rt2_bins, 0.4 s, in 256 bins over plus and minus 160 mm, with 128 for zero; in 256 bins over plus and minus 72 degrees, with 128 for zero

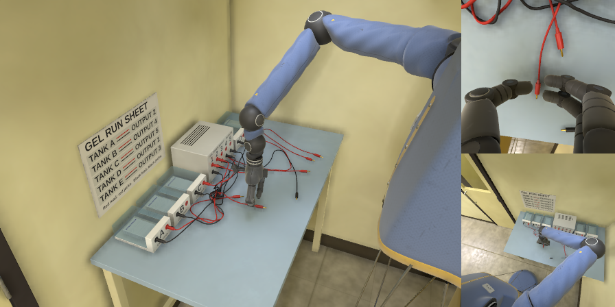R 649 -173 38, 0 0 -100, 25 -97 0, 18, tips 0 -21 159, 15 19 160, -15 19 160. Base. Camera 136 843 1016, 43 -71 -55, -86 -51 -2

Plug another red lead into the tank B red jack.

0 126 127 109 128 128 128 225 128 128 128 128 128 128 128 128 128 128 128 128
